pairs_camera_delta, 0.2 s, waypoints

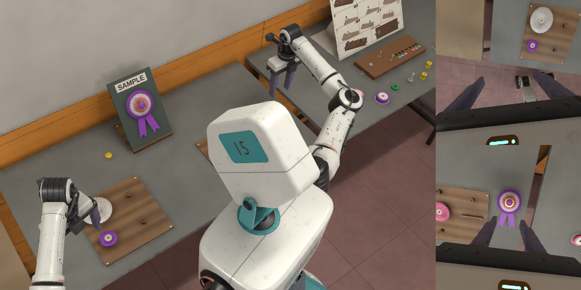R 228 -205 1847, -5 61 79, 82 -43 38, 60. L -370 262 1318, -4 62 79, 61 -60 51, 128. Base. Camera 2251, 4 -62 -79

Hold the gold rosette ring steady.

R: position x=+2 y=-1 z=-4 rotation rx=-0.2 ry=+0.0 rz=-0.3 | L: position x=+0 y=+0 z=+1 | base forward=+0 left=+0 turn_left=+0.0
